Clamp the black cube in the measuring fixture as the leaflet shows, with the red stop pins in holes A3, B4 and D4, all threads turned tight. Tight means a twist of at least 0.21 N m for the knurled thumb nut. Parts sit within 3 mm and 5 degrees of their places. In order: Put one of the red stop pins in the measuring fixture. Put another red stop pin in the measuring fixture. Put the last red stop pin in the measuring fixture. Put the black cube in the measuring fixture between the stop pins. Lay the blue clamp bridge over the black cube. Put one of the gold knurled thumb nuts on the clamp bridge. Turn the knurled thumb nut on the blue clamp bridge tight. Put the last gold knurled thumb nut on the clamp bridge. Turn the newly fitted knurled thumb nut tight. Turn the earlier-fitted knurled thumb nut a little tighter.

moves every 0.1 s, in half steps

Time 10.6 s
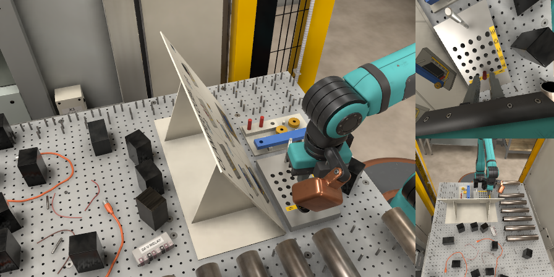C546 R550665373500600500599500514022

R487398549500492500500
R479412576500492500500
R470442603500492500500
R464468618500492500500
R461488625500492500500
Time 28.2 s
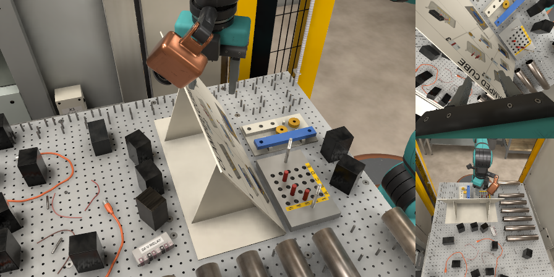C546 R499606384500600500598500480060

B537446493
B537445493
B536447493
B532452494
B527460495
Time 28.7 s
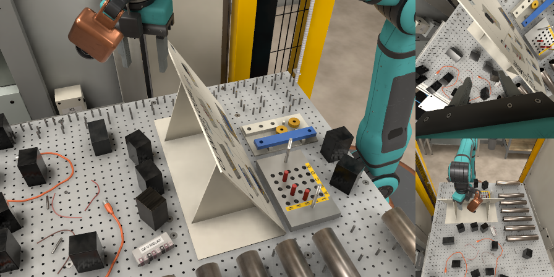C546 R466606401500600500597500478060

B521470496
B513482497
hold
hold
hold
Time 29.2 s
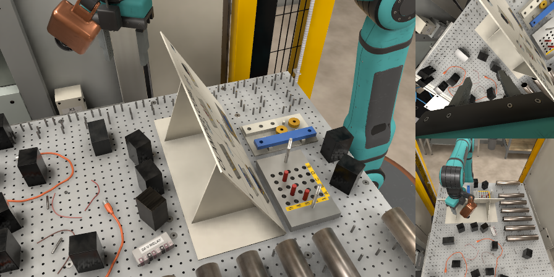C546 R459606405500600500597500477060

hold
hold
hold
hold
R493512504500496500500
R478532511500490500500
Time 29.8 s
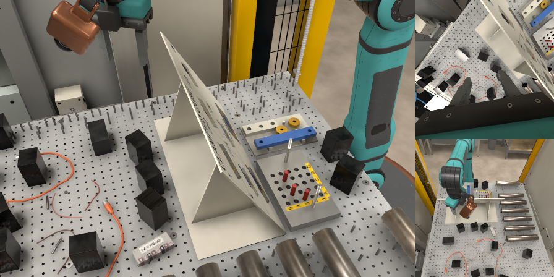C546 R459606405500600500597500477060

R457562520500480500500
R441584529500474500500
R431598533500470500500
R427606537500468500500
R425608538500466502500
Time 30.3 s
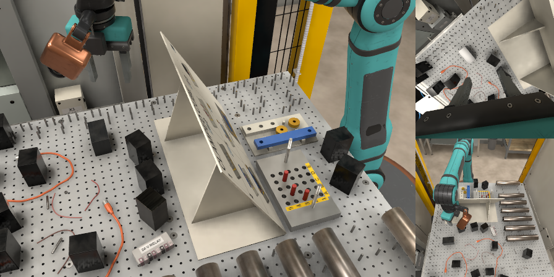C546 R446624411501600499600499495060

R430608536500466502500
R434612532500466502500
R443616527500466500500
R456624522500466500500
R469624518500466502500
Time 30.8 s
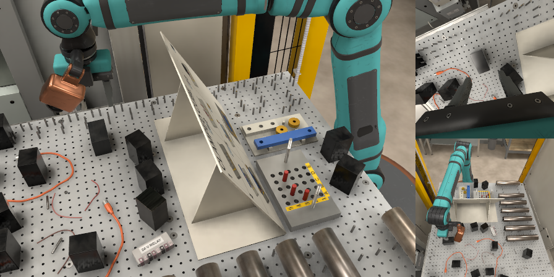C546 R434645417501600499599499517060

R482606511500472502500
R493580504501480502500
R498544499502488501500
R503520499
hold
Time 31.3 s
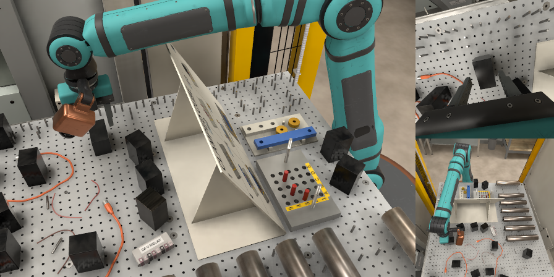C546 R430664419500600500594500534060

hold
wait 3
R504506499
R504514499
R504520499
R504520499
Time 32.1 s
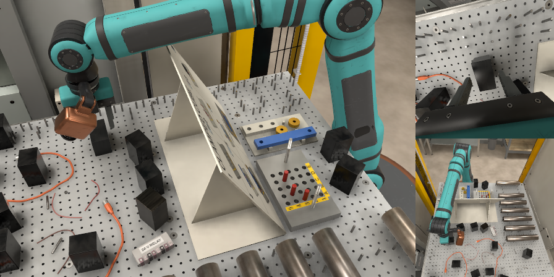C546 R430667419500600500594500534060

R503514499
hold
hold
hold
R504496501499502502460
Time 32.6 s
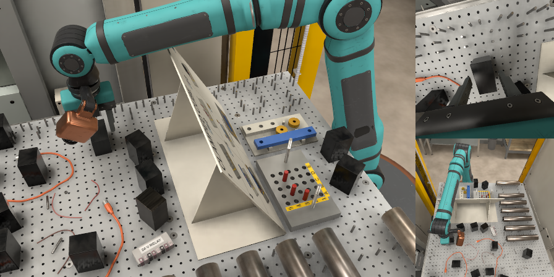C546 R430669419500600500594500534060

R502496501499502502460
R504496501500500500460
R503496499500500500490
R503496499500500500490
R503496499500500500490
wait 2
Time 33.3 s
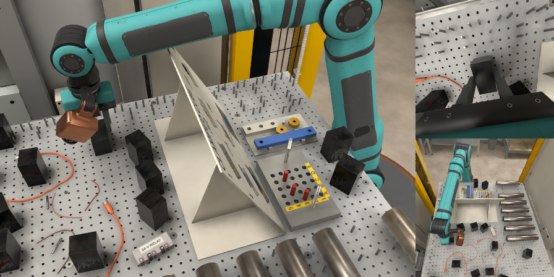C546 R430669419500600500594500533042

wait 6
R504474499
R507450498
R521414495
R537388490
R554370485
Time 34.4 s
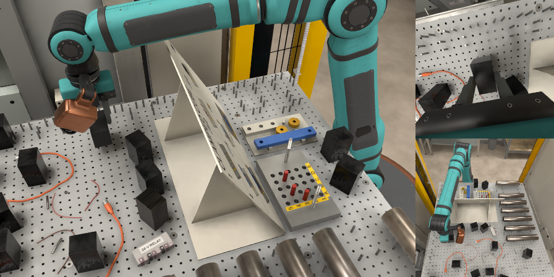C546 R433658418500600500594500533042

R564366482499502502500
R566368481
R568370481
R568370481
R568372481
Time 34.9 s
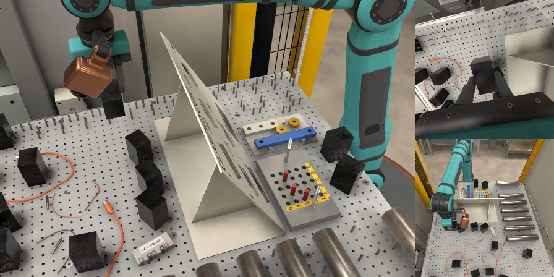C546 R444634415499600500595501533042

R568370481
R570372480
R578380476501502498500
R589390474
R606412468
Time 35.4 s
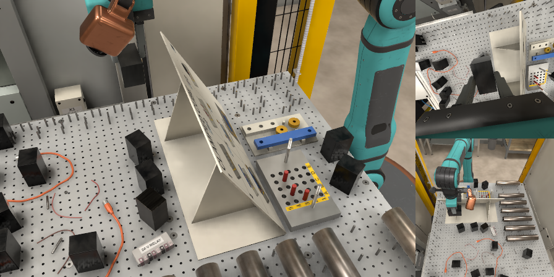C546 R460606410500600500595500532042

R621434465
R633462462
R638484460
R638506460
R636522459498502499500
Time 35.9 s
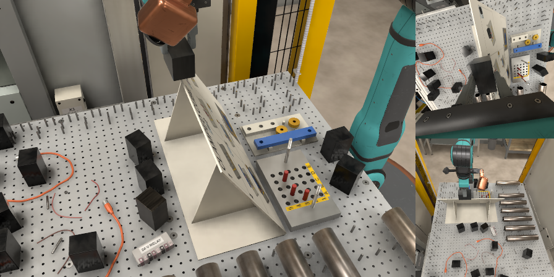C546 R487599402500600500595500532042

R631538462
R627552462
R621566466
R616578466
R611584469
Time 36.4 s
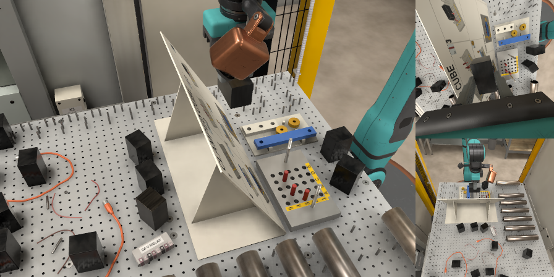C546 R513610394500600500595500531042

R609586468500502500500
R609586468
R609586468
R608588470
R604590470
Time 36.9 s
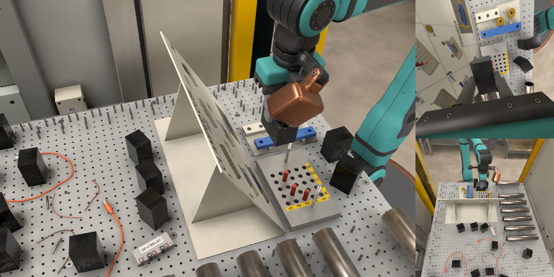C546 R535629388500600501595500530042

R590600474
R572608479498502499500
R546600487
R525580493
R509548499
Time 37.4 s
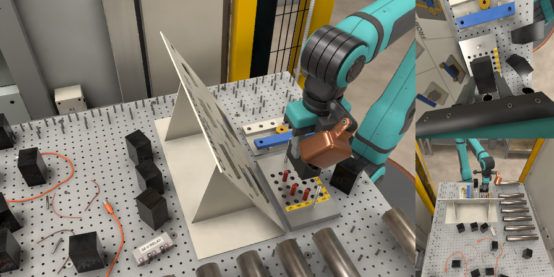C546 R549650383500600500596500529042

hold
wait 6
R502498501
hold
R499500502
hold
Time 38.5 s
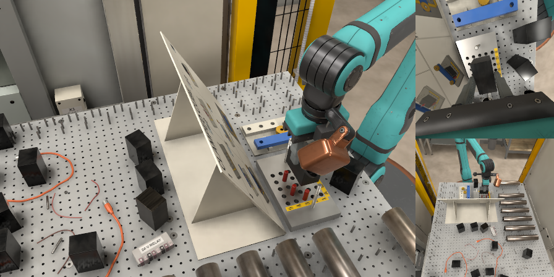C546 R549653383500600500596500529042

hold
R502496501
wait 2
R502500501
R502506499
R502512499
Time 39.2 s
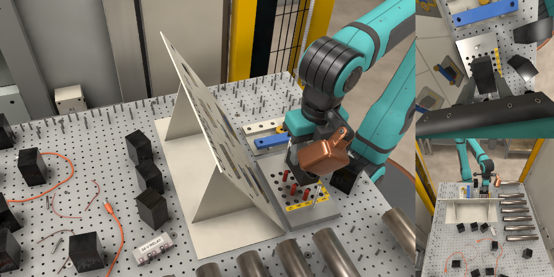C546 R549654383500600500596500529042

R502518501
R502526501
R502534501
R502538501
R502534501
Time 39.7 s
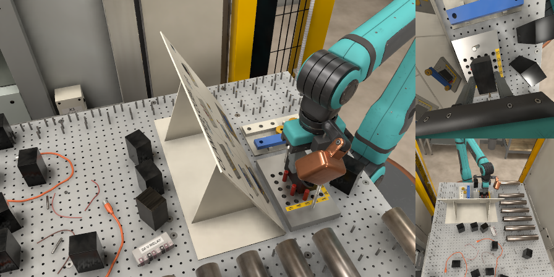C546 R549660383500600500596500529042

R500522500
hold
R500502500
hold
hold
R502498501500500500514
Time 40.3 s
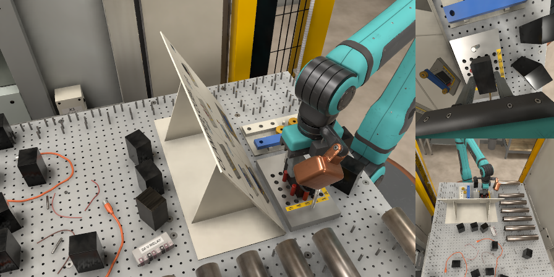C546 R549663383500600500596500529042

hold
hold
hold
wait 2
R502484501500502500500
R502466501500508500500
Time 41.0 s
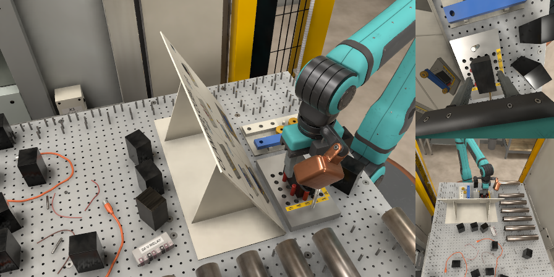C546 R549663383500600500596500529056

R501448502500522500500
R501442504500536500500
R500448516500546500500
R498460530500550500486
R498474548500550500500
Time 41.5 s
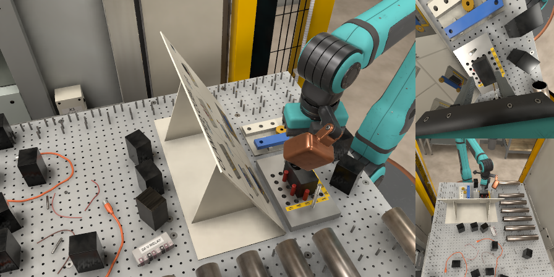C546 R548652386500600500600500502042

R497488558500550500500
R497496566500550500500
R498498568500550500500
R498498569500550502500
R497498571502550501500
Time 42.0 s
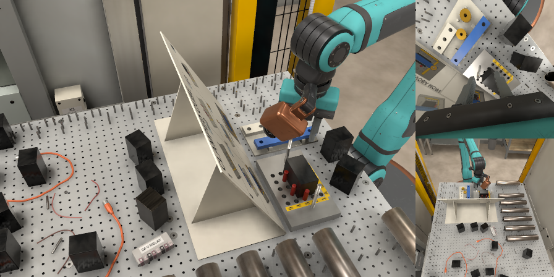C546 R548651398501600499595499469042

R496500571503550501500
R496502569502550499500
R496506564502552499500
R497510558500552500500
R498518550501550502500
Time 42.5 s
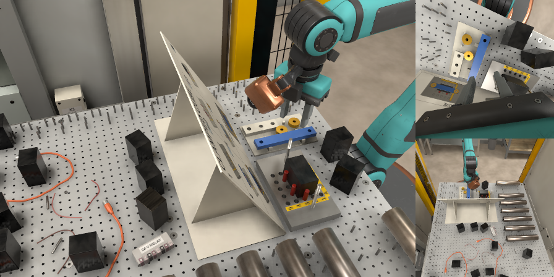C546 R547653413501600499575499434042

R497528541501550502500
R499538531503550500500
R498546523503550500500
R499554514503550500500
R500560507502548501500
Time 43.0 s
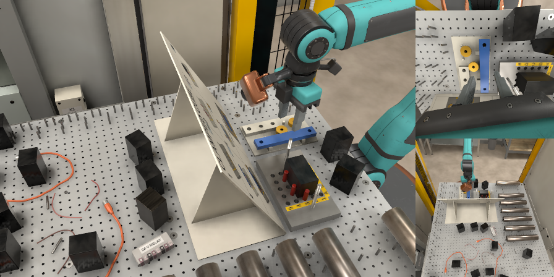C546 R547661418500600500546500411042

R501552503500540500500
R502542501500530500500
R500522500500518500500
hold
R500502500
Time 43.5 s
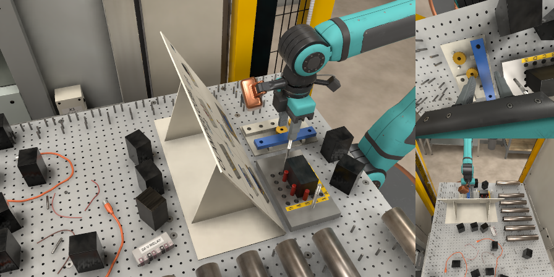C546 R547668418500600500530500405042

hold
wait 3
R500508500500502500500
R500518500
R500526500
R502526501
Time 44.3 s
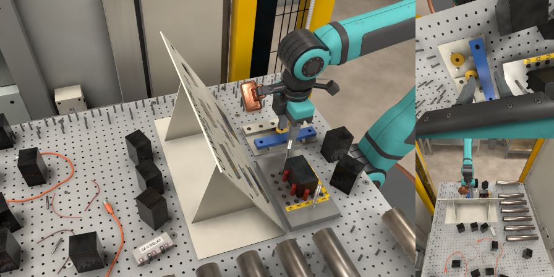C546 R547671418500600500529500404042

R502518501
hold
hold
hold
R500500500500500500460
R500500500500500500460
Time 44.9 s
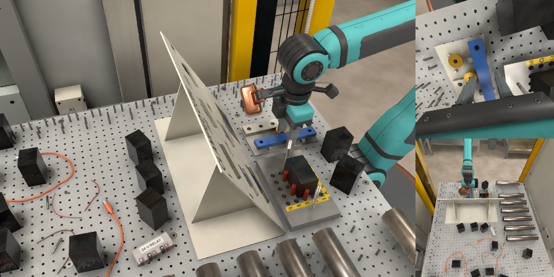C546 R547673418500600500529500404042

R500500500500500500460
R500498500
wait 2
R500484500500496500500
R502468501500490500500
R500450500500476500500
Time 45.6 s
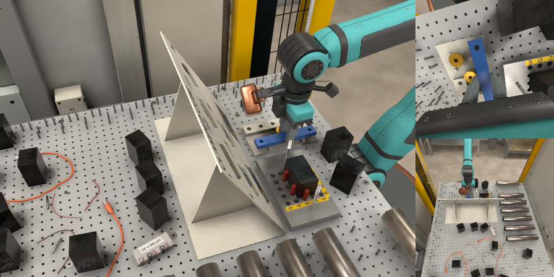C546 R547672418500600500531500405026

R501440503499462502500
R499432502500454500500
R500430500500450500500
R501432498500450500500
R501438494500450500500
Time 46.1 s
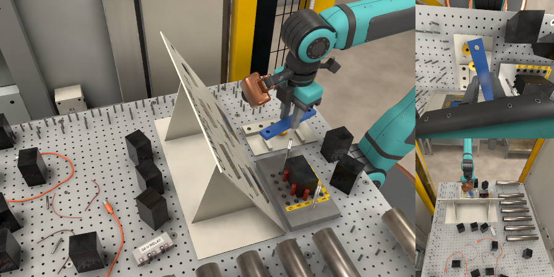C546 R547660418500600500556500417026

R502444487498450499500
R504452477498450499500
R501462467499450499500
R503472458500450500500
R502482450500450500500
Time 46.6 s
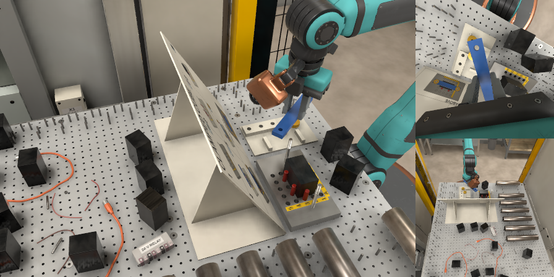C546 R547649413500600500584500445026

R505488442500450500500
R504494436498450501500
R505496434497450499500
R505498432497450499500
R505498432498450499500
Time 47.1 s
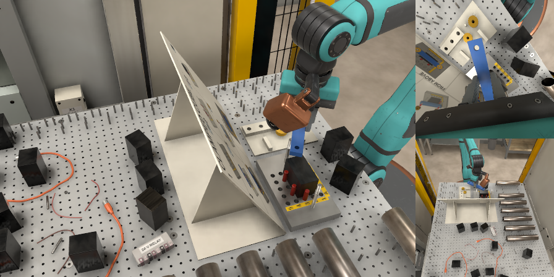C546 R548648400500600500598500479026

R506498431500450500500
R507498432498450500500
R506502436498450500500
R505506442498452500500
R504514458500460500500
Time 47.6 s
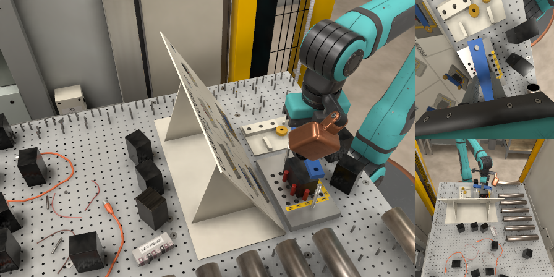C546 R549648387500600500599500512026

R502516476500470500500
R502514490500482500500
hold
R502500501498498499500
hold
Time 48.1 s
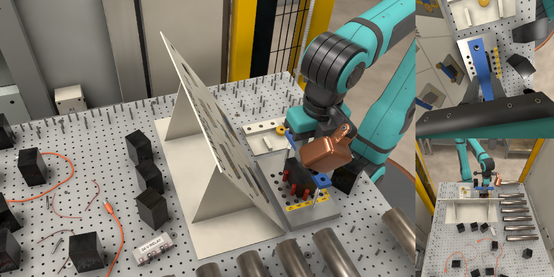C546 R549651383500600500596500529026

hold
hold
hold
R499502502
R499506502500498500500
R499514502
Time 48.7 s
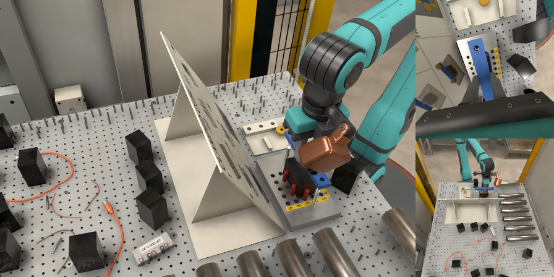C546 R549652383500600499596500530026

R499520502
R501526502
R502532501
R502532501
R502528501
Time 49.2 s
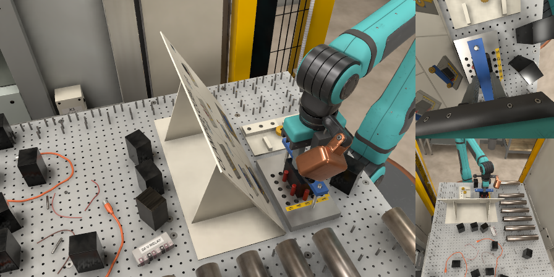C546 R549658383500600499595500530026

R502518501
hold
hold
hold
R502500501500500500515
hold
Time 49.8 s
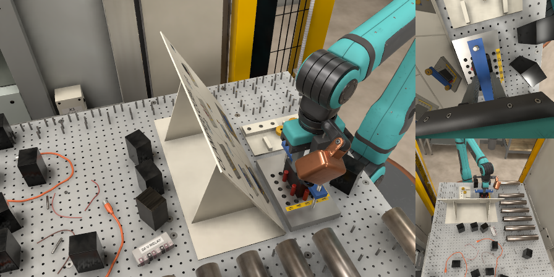C546 R549660383500600500595500530031

hold
hold
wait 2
R499476502500502500500
R501454504500506500500
R502426515500520500500
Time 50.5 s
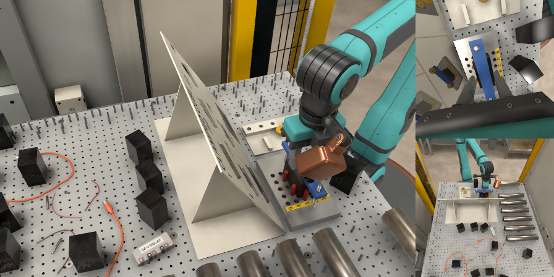C546 R549656383500600500596500528041

R507416533500534500500
R510426563500546500500
R513446591500550500497
R516470615500550500500
R516486627502548500500
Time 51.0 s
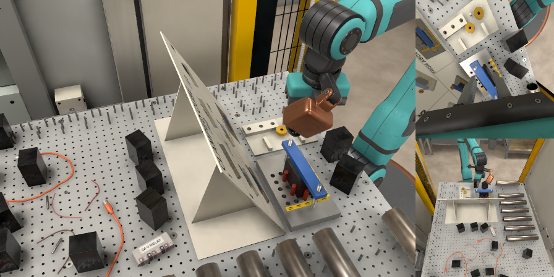C546 R551644399501600498600499496038

R518500630502546500500
R516506625502546500500
R516516617502546502500
R513530608504548501500
R510548593504548501500
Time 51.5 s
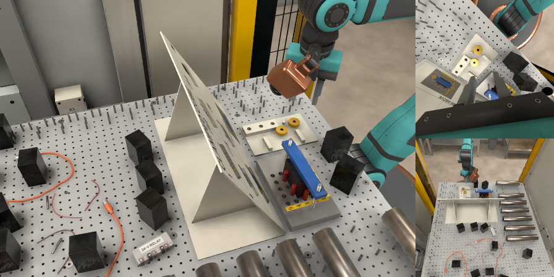C546 R554647423500600498593499463038

R508568578504550499500
R507588558502550499500
R504606541503550501500
R503606524503544501500
R502594513503536500500
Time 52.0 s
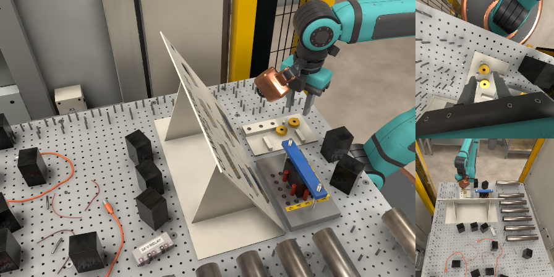C546 R555665433500600499575499434038

R500564506502524499500
R500534503500512500500
hold
hold
hold
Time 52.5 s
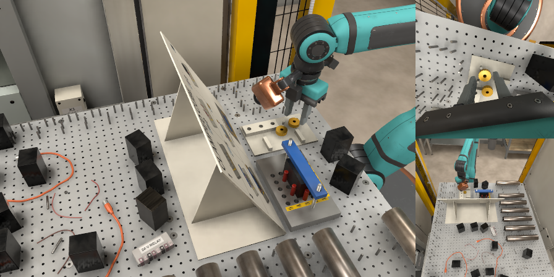C546 R555672434500600499570499428038

hold
R500500500
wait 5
R499500501
hold
hold
hold
R500510500
R500520500
R500528500
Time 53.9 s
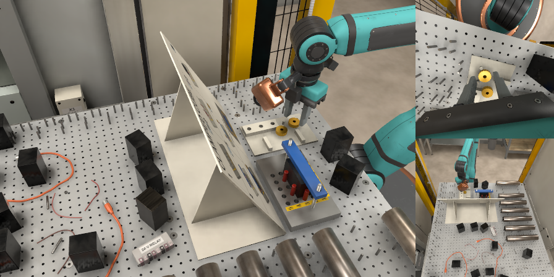C546 R555673434500600499570499428038

R499528501
R499520501
hold
hold
hold
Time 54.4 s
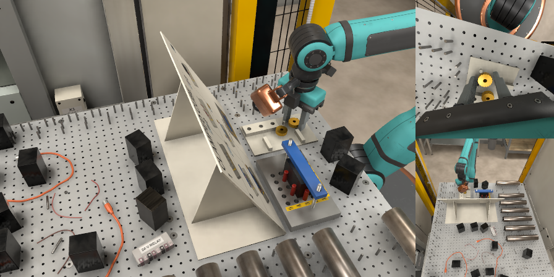C546 R555677434500600499570499428038

R500498500500500500462
hold
hold
hold
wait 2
R500482500500498500500
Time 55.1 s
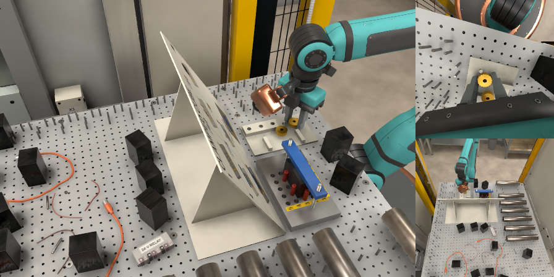C546 R555677434500600499570499428029

R499464501500494500500
R499442501500482500500
R499430501500468500500
R499424499500458500500
R499424496500454500500
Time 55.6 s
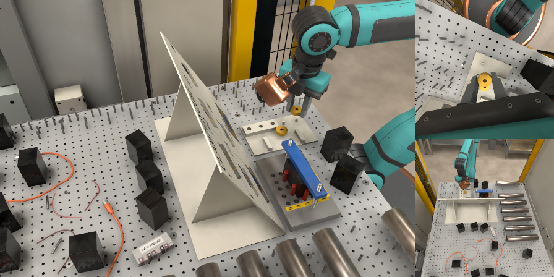C546 R554665433500600500582500442029

R496430488500454500500
R494438480500454500500
R489450469500454500500
R487460460500454500500
R484472448499454498500
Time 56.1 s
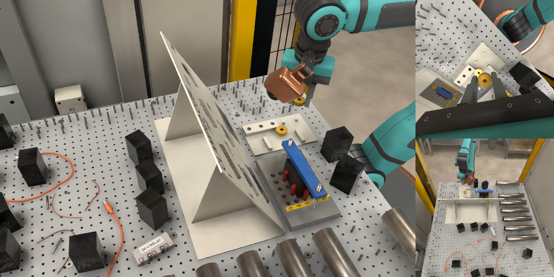C546 R553653428500600500596500472029

R482480438497454499500
R479488431498454499500
R476494425498454500500
R475498422498452500500
R475500421498452500500
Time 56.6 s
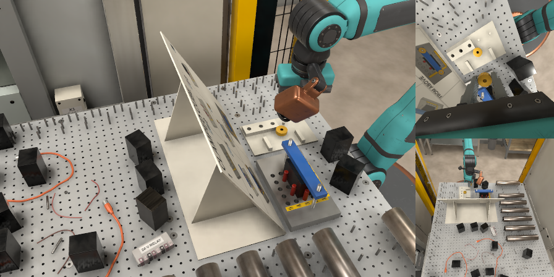C546 R548652413500600500600500506029

R476500421498454500500
R477498423498456500500
R482498436498462500500
R487498452498464500500
R491500472498442499500
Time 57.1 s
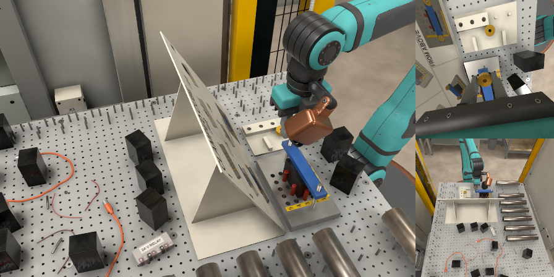C546 R544652400500600500594500533029

R496498488500410500500
R499498497500384500500
R502498501500374500500
R501498501500370500500
R501500502500370500500
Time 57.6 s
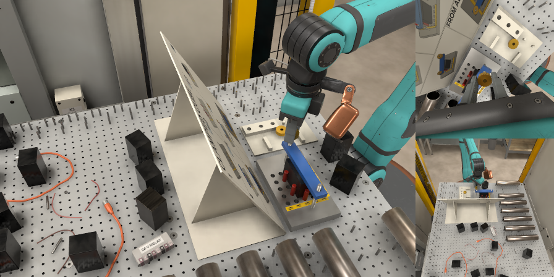C546 R544652399500600500537500593029

R500498500500370500500
R500498500500376500500
R502498500500410500500
hold
hold
